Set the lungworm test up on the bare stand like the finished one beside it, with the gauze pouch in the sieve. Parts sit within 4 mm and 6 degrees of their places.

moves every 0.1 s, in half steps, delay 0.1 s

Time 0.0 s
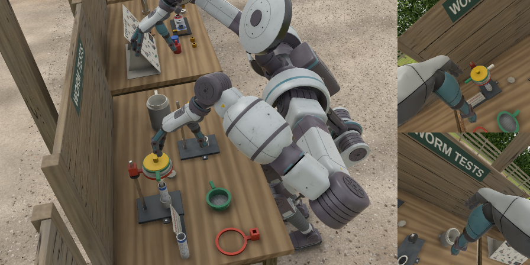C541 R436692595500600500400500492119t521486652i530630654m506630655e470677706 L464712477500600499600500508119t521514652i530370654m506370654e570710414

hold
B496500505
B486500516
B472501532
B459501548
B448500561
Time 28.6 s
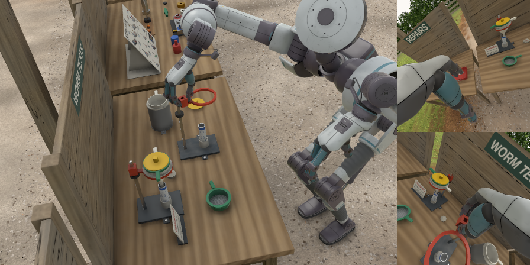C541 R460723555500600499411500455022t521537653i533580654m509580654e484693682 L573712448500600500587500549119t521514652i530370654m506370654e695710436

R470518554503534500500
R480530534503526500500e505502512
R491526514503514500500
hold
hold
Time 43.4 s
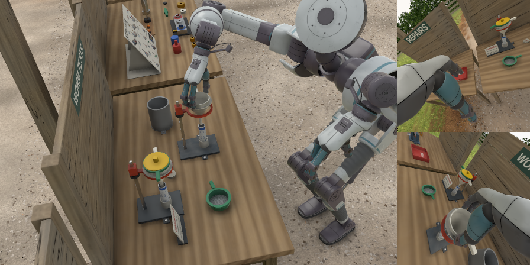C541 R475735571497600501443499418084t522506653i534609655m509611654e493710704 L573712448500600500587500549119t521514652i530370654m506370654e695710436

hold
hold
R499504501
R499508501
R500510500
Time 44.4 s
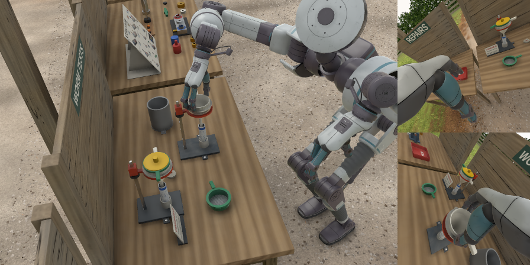C541 R475739571497600501443499418084t522506653i534609655m509611654e493712704 L573712448500600500587500549119t521514652i530370654m506370654e695710436

R500510500
R500510500
R500512500
R500512500
R500512500
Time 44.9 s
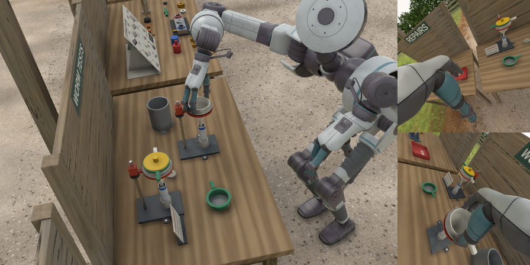C541 R475742571497600501443499418084t522506653i534609655m509611654e493713705 L573712448500600500587500549119t521514652i530370654m506370654e695710436

R500510500
hold
R500500500
hold
R500500500
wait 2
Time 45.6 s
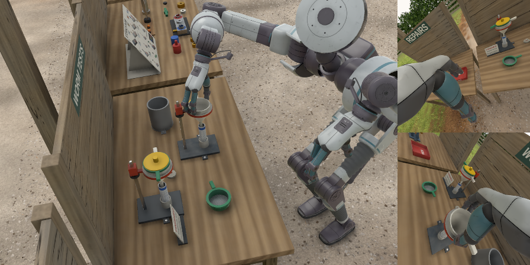C541 R475743571497600501443498418084t522506653i534609655m509611654e493713705 L573712448500600500587500549119t521514652i530370654m506370654e695710436

hold
Rt501512500i499494500m500492499
Rt500505500i500498500m500497500
Rt500499500i500501500m500501500
hold
Rt500499500i500501500m500502500
Rt500499500i500501500
Rt500498500i500503500m500503500
Rt500494500i500507500m500505500
Rt500495500
Rt500497500i500504500
hold
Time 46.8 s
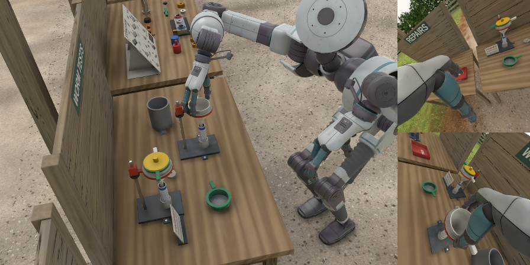C541 R475743571497600501443499418098t521498653i534617655m509617654e493713705 L573712448500600500587500549119t521514652i530370654m506370654e695710436

hold
R503472497500504500500
R506448489500508500500t500498500i500502500m500502500
R518446463500516500500t500495500i500505500m500506500
R533468435501526499500t500493500i500507500m500507500e455458420
R543492413501532499500t500495500e446454392
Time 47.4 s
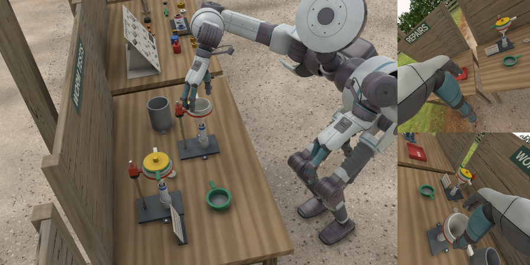C541 R476735568497600500438498422103t521496653i534620655m509619655e490710700 L573712449500600499587500549119t521514652i530370654m506370654e695710436

R546512405500534500500i500502500e447458375
R545524406500536500500e451466367
R542528409500538500500e458466360
R533530408500538500500
R526530407500536500500
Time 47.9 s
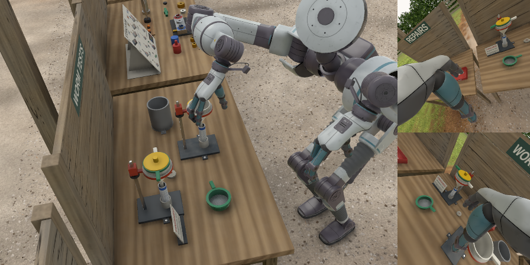C541 R488738544499600502416500445113t521491653i534624655m509624654e477700668 L573712448501600499587500549119t521514652i530370654m506370654e695710436

R519528408499536501500
R512530409499538501500e492484362
R505528410499538501500e500482371
R499526409500536500500e512464379
R495532410500536500500e519464383
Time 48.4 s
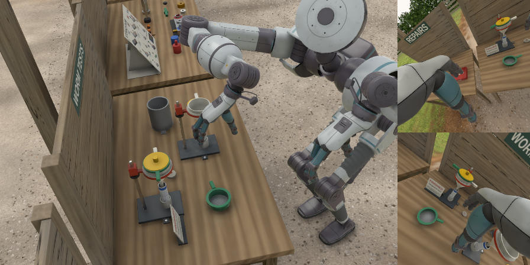C541 R492746518500600501402500480113t521491653i534624655m509624654e474694626 L573712448501600499587500549119t521514652i530370654m506370654e695710436

R491536412499538501500e529456385
R490554420499538501500e524484395
R490566429499536501500e527492401
R492584443497536500500e525504411
R492592456499536501500e519528419
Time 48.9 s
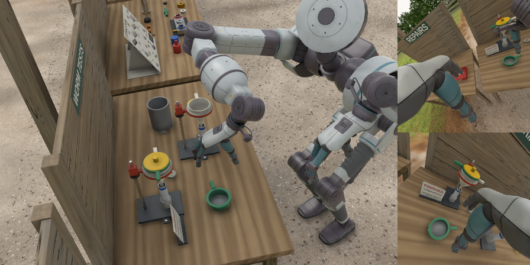C541 R490760497501600502401500514113t521491653i534624655m509624654e481689598 L573712448501600499587500549119t521514652i530370654m506370654e695710436

R496602471499536501500e509554433
R497604481499532501500e504564445
R499584490499526501500e502552466
R499560496499518501500e501540477
R500532500e501522489
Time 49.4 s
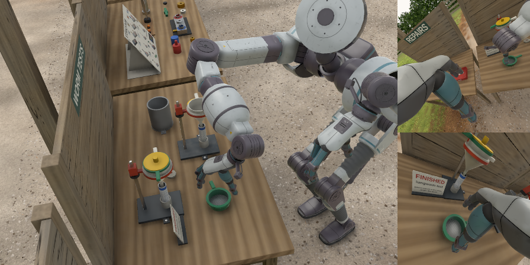C541 R489782491501600501408500540113t521491653i534624655m509624654e482700586 L573712448501600500587500549119t521514652i530370654m506370654e695710436

R501512501e500504497
hold
hold
hold
hold
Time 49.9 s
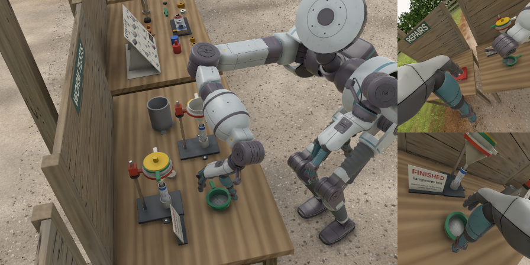C541 R489786491500600500410500543113t521491653i534624655m509624654e482703585 L573712448500600500587500549119t521514652i530370654m506370654e695710436

R500518500
R500536500500502500500t500502500i500498500m500498500
R500542500t500502501i500499500m500499500
R499534499t500507502i500497501m500496501
R500520500t500501500i499500500m500499500
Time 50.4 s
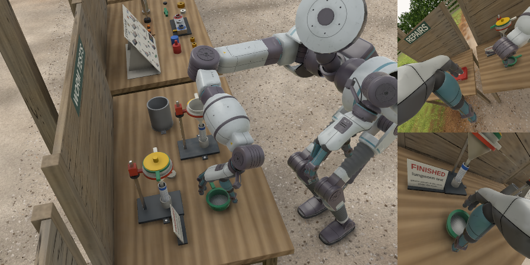C541 R489792491500600500410500544110t521493653i534623655m509623654e482706584 L573712448500600500587500549119t521514652i530370654m506370654e695710436

Rt500505501i500497500m500497500
Rt500509501i500495501m500496500
Rt500497499i500501500m500499500
R500500500t500498499i500499500m500497500
Rt500497498i500499499m500496500
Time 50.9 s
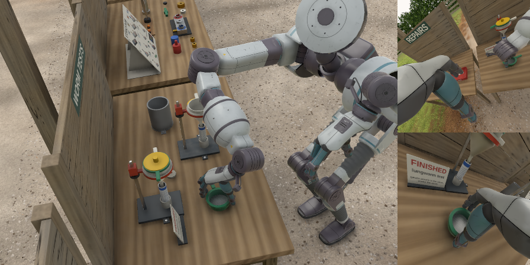C541 R489794491500600500410500544101t521498655i534620656m509619655e482708583 L573712448500600500587500549119t521514652i530370654m506370654e695710436

Rt500501499i500498499
Rt500503500i500498500m500495500
Rt500505500i500496500m500495500
Ri500495500m500495500
Rt500504500m500495500
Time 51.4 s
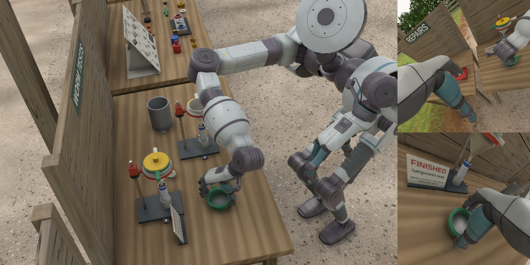C541 R489794491500600500410500544096t521499653i533617655m509613655e482708583 L573712448500600500587500549119t521514652i530370654m506370654e695710436

Rt500498500i500496500m500500499
Ri500496500m500501500
Ri500496500
Ri500501500
Rt500506501i500499500m500497500
Rt500512501i500497500m500494499
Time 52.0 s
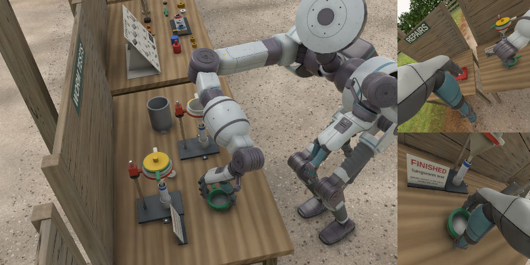C541 R489794491500600500410500544094t521498653i533611655m509613655e482708583 L573712448500600500587500549119t521514652i530370654m506370654e695710436

Rt500516501i500493500m500492499
hold
Ri499492501m500493500
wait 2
R500482500t501514501
R500464500e501476507
